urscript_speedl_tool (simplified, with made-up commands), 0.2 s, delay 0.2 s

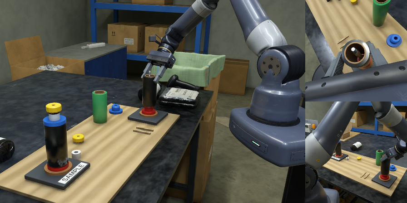R 1 324 1201, -44 73 -52, -76 1 65, 57. Base. Camera 509, 1 33 94, 100 -3 0

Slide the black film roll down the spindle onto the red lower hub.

speedl(in_tool([-0.033, -0.002, 0.033, 0.00, 0.00, 0.00]), a=5)
rq_move(137)
set_base([0.000, 0.000, 0.00])
